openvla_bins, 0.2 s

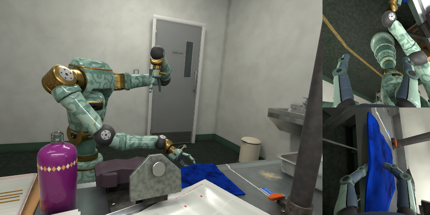R 129 236 767, 75 45 -48, 16 -83 -54, 19, tips 0 -15 96, 0 15 96. L -28 -82 894, -6 99 16, -44 12 -89, 83, tips 0 50 96, 0 -49 97. Camera 357, 6 -99 -16

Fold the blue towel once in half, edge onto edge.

128 128 128 128 128 128 36 128 130 128 128 126 128 128 128 128 128 128 128 255 128 128 128 128 128 128
